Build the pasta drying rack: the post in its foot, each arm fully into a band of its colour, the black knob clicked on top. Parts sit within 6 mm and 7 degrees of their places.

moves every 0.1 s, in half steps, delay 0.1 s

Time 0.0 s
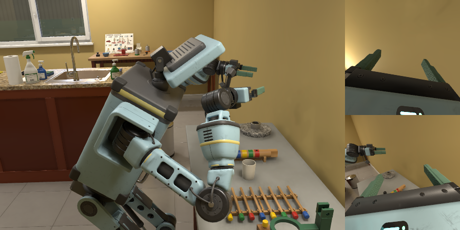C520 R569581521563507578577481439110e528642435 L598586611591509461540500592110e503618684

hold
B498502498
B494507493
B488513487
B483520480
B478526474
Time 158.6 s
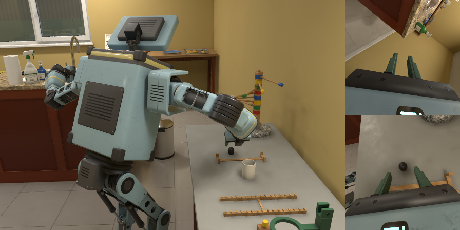C520 R572672592496573569600500506060e546593494 L340622781552537577489414549026e330630669

R500502498
hold
R500500500
R501500502
R500512515
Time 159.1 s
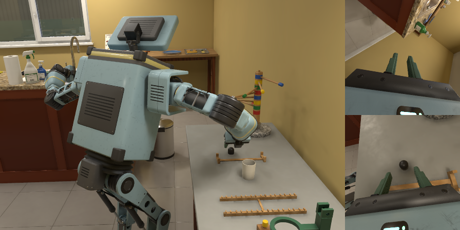C520 R572673592495573568600500506060e546593494 L340622781552537577489414549026e330630669

R502524525
R502530532
R502530532
R499530527
R498526524
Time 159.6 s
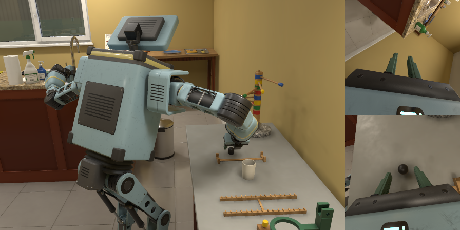C520 R572680600495573568600500507060e556594503 L340622782552537577489414549026e330630669

R499524522
R499522518
R499514510
hold
hold
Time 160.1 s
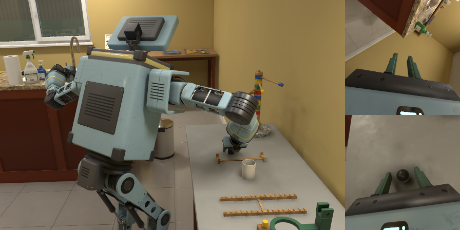C520 R572685604495573568600500506060e561595508 L340622782552537577489414549026e330630669

R500500498500500500460
R500500500500500500460
R500500500500500500460
R500500500500500500461
hold
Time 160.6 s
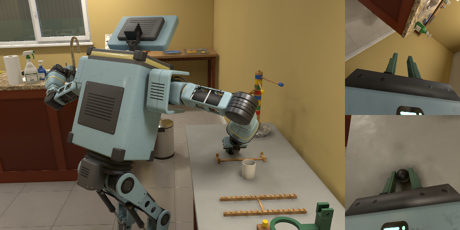C520 R572685604495573568600500506031e561595508 L340622782552537577489414549026e330630669

hold
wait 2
R502478500
R504452501
R509432504500502500500e470494470
R515420508
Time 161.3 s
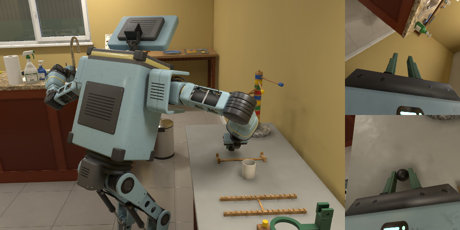C520 R574674604496573568600500505031e557594504 L339622781552537577489414549026e330630669

R524408512502504500500
R528400513502506500500
R531396518500506500500e486502488
R531398522500506500500
R535400525502506500500
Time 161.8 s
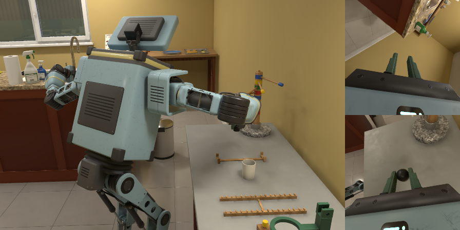C520 R581646608500572569600501500031e553593499 L339622781552537577489414549026e330630669

R536400528502506500500
R539402534502508499500
R539406541500508498500
R540408545500508500500
R543412550502510500500
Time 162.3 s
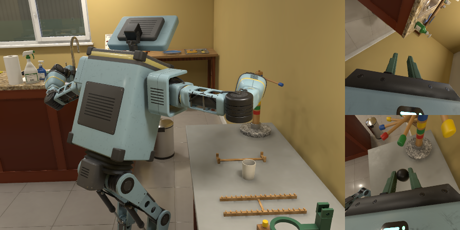C520 R592619618504572570600501493031e561592507 L340622782552537577489414549026e330630669

R546418557502510500500
R546422563500510500500
R548428572499512498500
R549434576499512498500e550482589
R547442582500512498500e541474591
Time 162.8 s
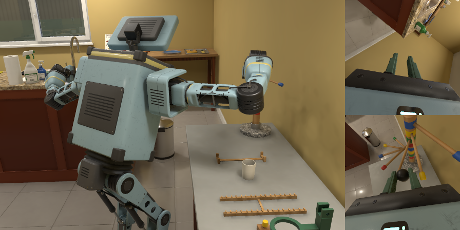C520 R604599637511572569599501483031e575590528 L340622782552537577489414549026e330630669

R549450584500512500500e536470596
R548458586498512500500
R545462583497512497500
R536470569499512498500
R527482550499508498500
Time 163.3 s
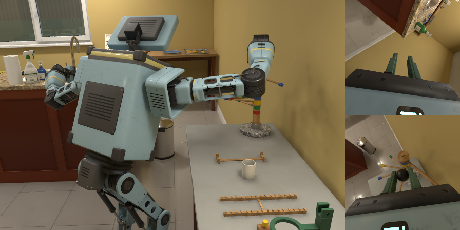C520 R615589657517573566596501473031e581582554 L340622782552537577489414549026e330630669

R515492524500504498500
R504498507
hold
hold
R505504520
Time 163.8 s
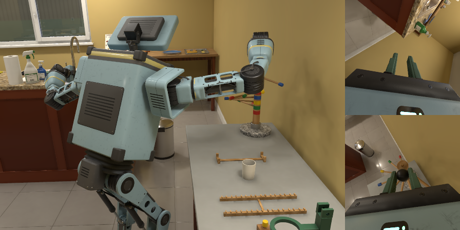C520 R617588660519573566596500472031e582581558 L340622781552537577489414549026e330630669

R511506540
R513506547
R512506542
R506512524
R502516509
